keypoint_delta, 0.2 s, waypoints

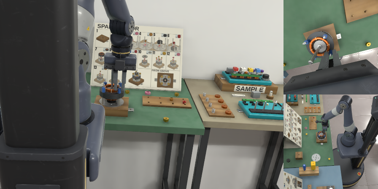R -55 385 982, 0 100 0, 100 0 2, 16. Base. Camera 491, 3 38 92, 100 -7 0

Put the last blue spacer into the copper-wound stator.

R500500500490500500510500501 B500500500
